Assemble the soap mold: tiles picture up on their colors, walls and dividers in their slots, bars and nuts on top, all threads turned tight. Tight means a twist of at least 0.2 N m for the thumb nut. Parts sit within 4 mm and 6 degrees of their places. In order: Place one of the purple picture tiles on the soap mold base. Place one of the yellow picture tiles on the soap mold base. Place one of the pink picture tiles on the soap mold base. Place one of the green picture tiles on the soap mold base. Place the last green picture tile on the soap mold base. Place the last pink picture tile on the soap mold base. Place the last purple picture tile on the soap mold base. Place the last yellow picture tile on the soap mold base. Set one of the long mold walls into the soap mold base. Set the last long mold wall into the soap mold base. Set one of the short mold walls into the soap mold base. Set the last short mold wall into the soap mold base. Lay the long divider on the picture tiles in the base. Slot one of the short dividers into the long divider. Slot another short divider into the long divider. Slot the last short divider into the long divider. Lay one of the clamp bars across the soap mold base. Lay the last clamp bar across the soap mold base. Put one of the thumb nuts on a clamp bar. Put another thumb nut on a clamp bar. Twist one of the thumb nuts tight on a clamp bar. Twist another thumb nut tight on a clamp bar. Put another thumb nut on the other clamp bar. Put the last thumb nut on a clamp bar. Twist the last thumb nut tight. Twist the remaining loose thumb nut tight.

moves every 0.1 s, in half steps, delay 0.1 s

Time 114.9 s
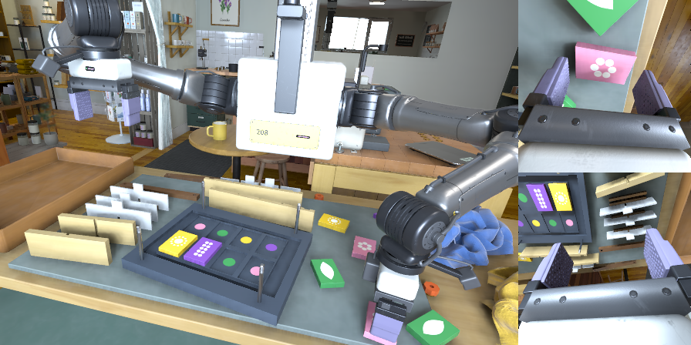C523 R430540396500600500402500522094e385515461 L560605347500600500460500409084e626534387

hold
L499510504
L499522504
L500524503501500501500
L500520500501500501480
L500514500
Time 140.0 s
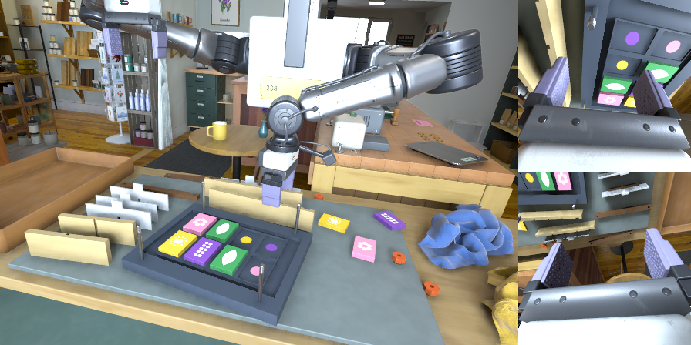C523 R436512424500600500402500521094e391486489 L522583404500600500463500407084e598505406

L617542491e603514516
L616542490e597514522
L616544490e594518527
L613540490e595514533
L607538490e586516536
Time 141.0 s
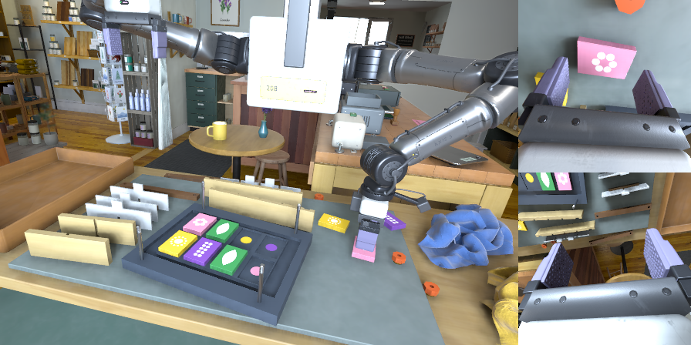C523 R436512424500600500402500521094e391485489 L570604400500600500463500407084e636514418

L500504500500498500500
hold
hold
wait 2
L500512500
L500522500
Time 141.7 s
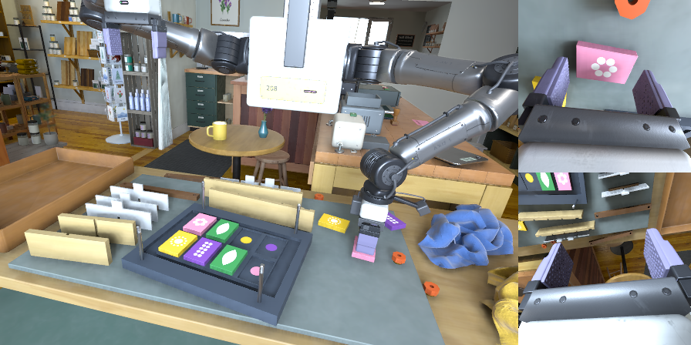C523 R436512424500600500402500521094e391485489 L570605400500600500463500407084e636515418

L499526501499502501500
L500522500499502501480e503520503
L500514500500500500500e503518503
L500506500
L500502500
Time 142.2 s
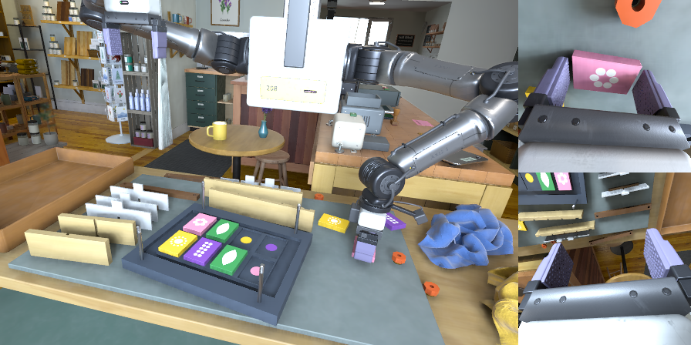C523 R436512425500600500402500521094e391486489 L570611400500600500463500407075e635519418

hold
hold
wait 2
L499484499500500500490
L494466497
L480462489
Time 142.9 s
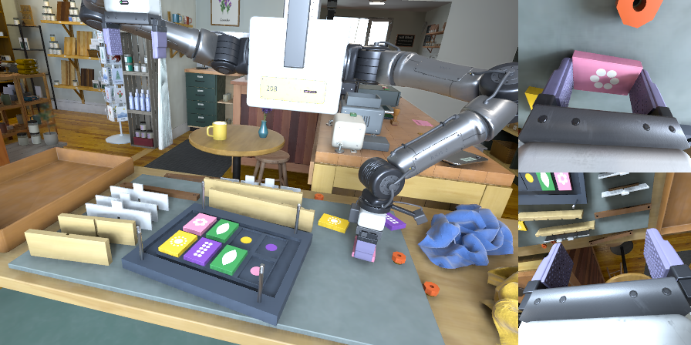C523 R436512425500600500402500521094e391485489 L569608400500600500463500407072e636517418

L460468482
L432474470
L412480462
L401482457e407496463
L396482456e402496467
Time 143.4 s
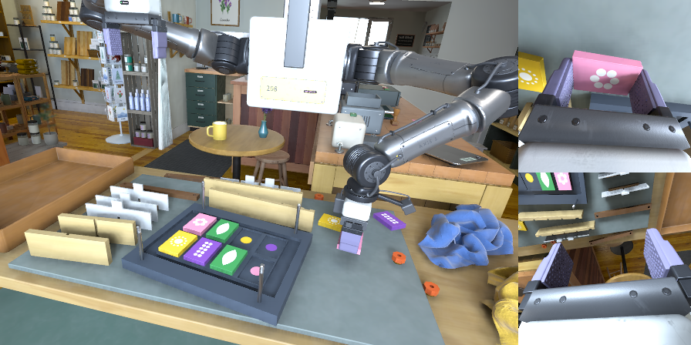C523 R436512424500600500402500521094e391486489 L553601393500600500463500407072e619515410

L396480453e401504474
L395482455e399504480
L395482455
L398484454
L404484457
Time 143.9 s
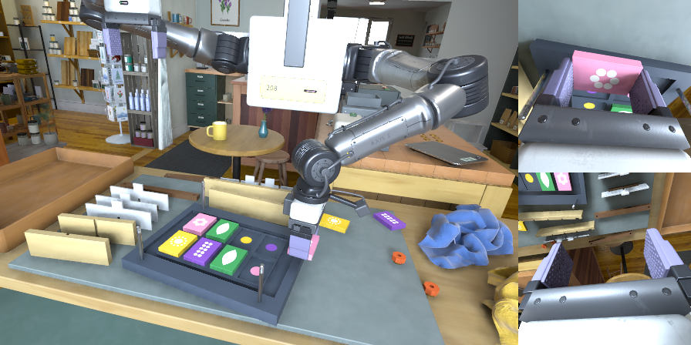C523 R436512424500600500402500521094e391485489 L524596380500600500463500407072e591517405

L412492462
L434514471499502499500
L458536480
L481542491
L496534496
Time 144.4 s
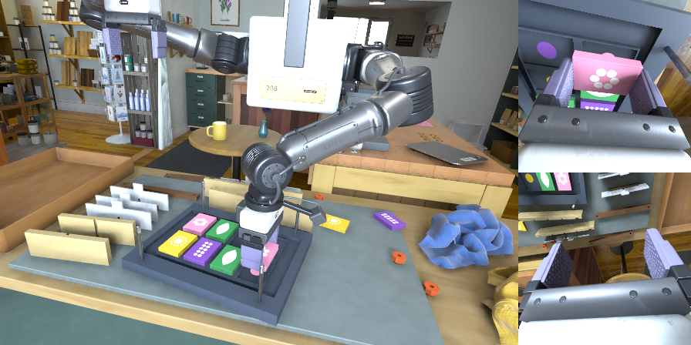C523 R436512424500600500402500521094e391485489 L505599372500600500462501407072e573525408

L503520497
Le500498500
hold
hold
hold
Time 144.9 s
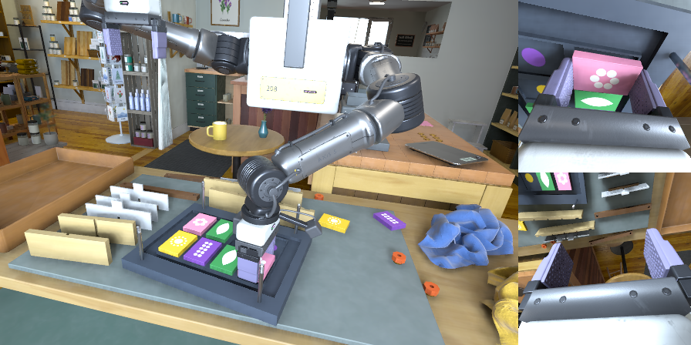C523 R436512424500600500402500521094e391486489 L505603372500600500462500407072e572526408

L501502501
L500504503
L500506503
L500508500
L500508500
